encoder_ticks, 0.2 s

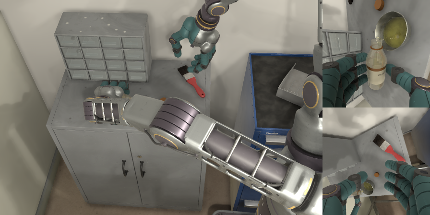R joints 73 9 37 129 -59 20 -149, 481 -581 227, 29 -17 -94, -89 31 -33, 50, tips 0 -41 232, 37 38 234, 0 38 234, -37 38 234. L joints -25 82 -5 56 44 40 -97, 776 -444 78, 0 -70 -72, -4 71 -70, 50, tips 0 40 232, 37 -36 234, 0 -38 234, -37 -37 234. Torso joints 225. Camera 414 536 1317, 11 -61 -79, -99 -11 -5
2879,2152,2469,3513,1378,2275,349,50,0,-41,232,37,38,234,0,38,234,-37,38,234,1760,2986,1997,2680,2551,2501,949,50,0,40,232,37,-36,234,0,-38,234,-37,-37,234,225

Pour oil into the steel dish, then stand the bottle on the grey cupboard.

2881,2151,2470,3513,1382,2275,345,50,0,-41,232,37,38,234,0,38,234,-37,38,234,1756,3024,1969,2598,2535,2586,1029,36,0,25,228,37,-30,232,0,-30,232,-37,-31,233,225
